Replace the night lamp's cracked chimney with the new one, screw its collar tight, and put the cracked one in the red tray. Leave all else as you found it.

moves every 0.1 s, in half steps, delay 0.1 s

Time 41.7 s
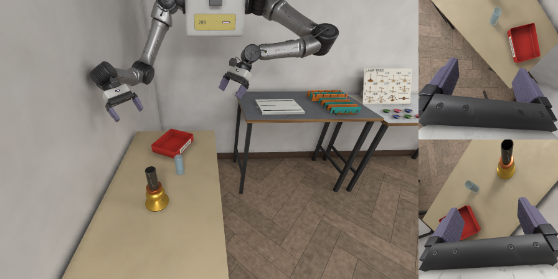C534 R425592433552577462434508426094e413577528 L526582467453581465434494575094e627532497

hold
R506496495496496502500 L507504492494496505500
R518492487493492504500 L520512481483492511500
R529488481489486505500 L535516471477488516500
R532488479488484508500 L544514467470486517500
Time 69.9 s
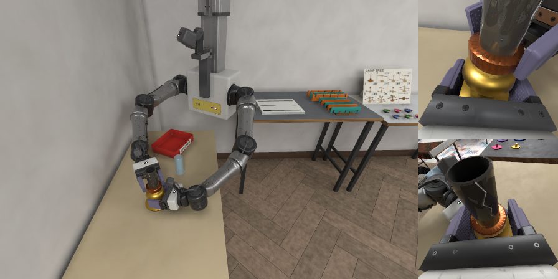C534 R451645388549529418414501449062e414614504 L449660389403516520521500598075e545640442

R532498457
R520500459
R496500479
R474500515
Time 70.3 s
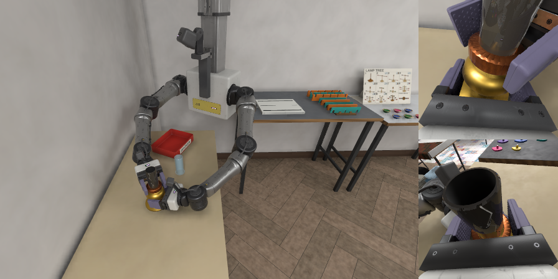C534 R455645382548529418414500449062e424617501 L449660389403516520521500598075e545640442

R466500539
R478498542
R500500522
R524500486
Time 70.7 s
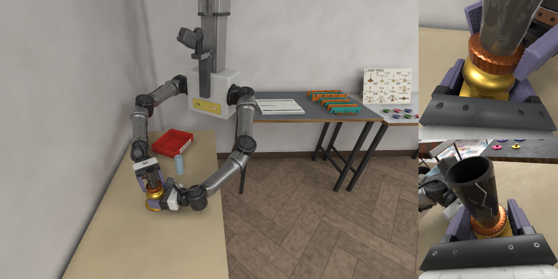C534 R451645388549529418414501449062e415614504 L449660389403516520521500598075e545640442

R533500459
R518500460
R496500478
R479500502
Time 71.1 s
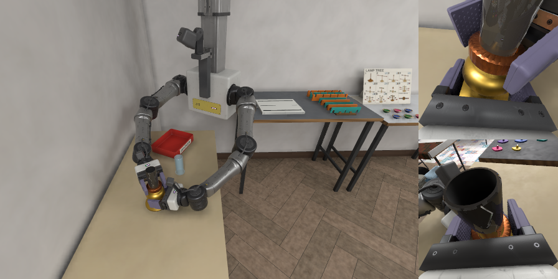C534 R455645382549529418414500449062e424617501 L449660389403516520521500598075e545640442

R480500519
R484498521
R496498513
hold
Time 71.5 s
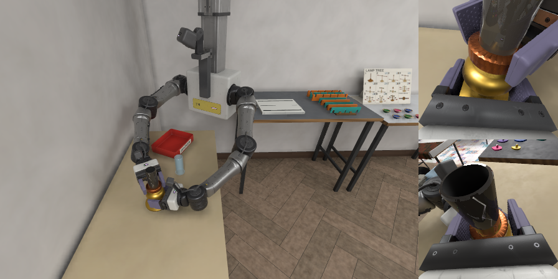C534 R453645385549529418414501449062e419616502 L449660389403516520521500598075e545640442

hold
hold
R500502500500500500484
hold
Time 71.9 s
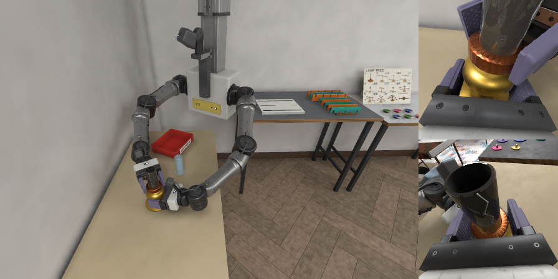C534 R453645385549529418414500449062e419616503 L449660389403516520521500598075e545640442

hold
hold
hold
hold
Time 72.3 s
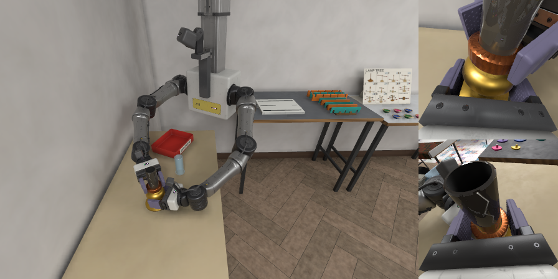C534 R453645385549529418414500449059e419616503 L449660389403516520521500598075e545640442

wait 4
R500498500500498500500
R501494502500494500500
R501490502500492500500
R501488502500490500500
R500488500500492500500
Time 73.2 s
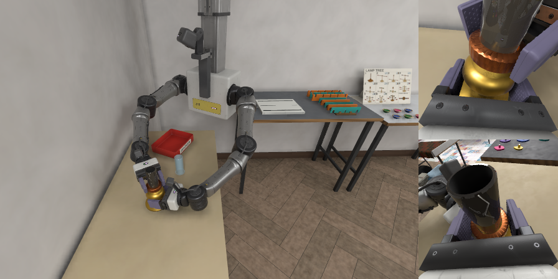C534 R453644385551529419415501447059e419616502 L449660389403516520521500598075e545640442

R502494499
hold
hold
hold
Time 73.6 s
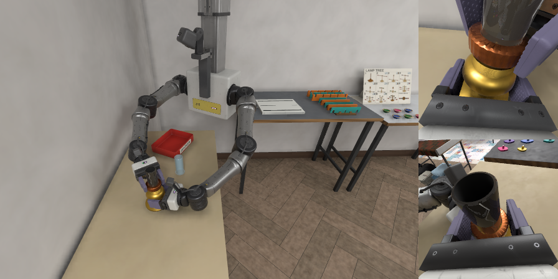C534 R453643385554529421417500444059e420615502 L449660389403516520521500598075e545640442

R500462500e500466500 L500500500500500500519e500502500
R500424500 Le499498498
R497394499
R498392501
